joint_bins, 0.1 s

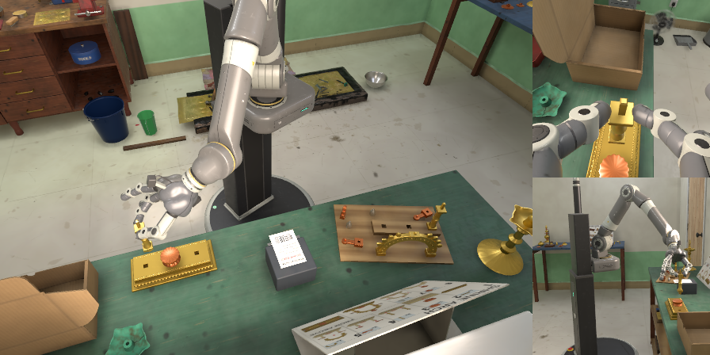R joints 44 28 -10 111 109 -45 45, 294 -613 225, -26 -77 -58, -95 30 3, 20, tips 0 -22 175, 30 95 176, 0 21 177, -30 95 176. Torso joints 726. Base. Camera 911 -705 960, -53 44 -72, 64 77 -1

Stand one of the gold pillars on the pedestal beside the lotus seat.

130 137 126 122 128 130 130 9 128 128 128 128 128 128 128 128 128 128 128 128 128 128 128 128
